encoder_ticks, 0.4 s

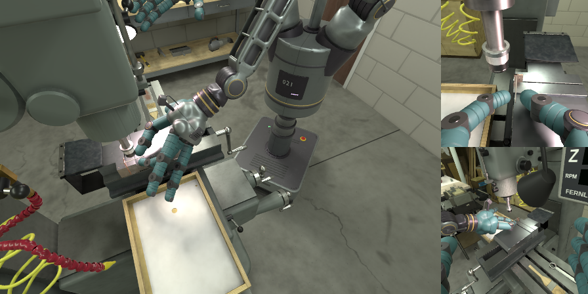R joints 56 -10 2 144 93 57 -54, 538 -412 1366, 92 26 -28, 23 -96 -13, 202, tips 0 -119 232, 37 116 235, 0 116 235, -37 116 235. L joints -33 62 -20 89 156 25 -75, 943 -254 1123, 72 -50 -48, -56 -83 0, 16, tips 0 25 231, 37 -158 212, 0 -19 234, -37 -158 212. Torso joints 220. Camera 1185 169 1671, -54 -32 -77, -49 87 -2
2680,1938,2067,3687,3111,2696,1437,202,0,-119,232,37,116,235,0,116,235,-37,116,235,1670,2759,1823,3062,3826,2334,1200,16,0,25,231,37,-158,212,0,-19,234,-37,-158,212,220

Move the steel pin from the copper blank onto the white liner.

2680,1939,2067,3686,3110,2697,1438,202,0,-119,232,37,116,235,0,116,235,-37,116,235,1671,2776,1821,3033,3818,2326,1217,12,0,22,230,37,-163,208,0,-16,233,-37,-163,208,220
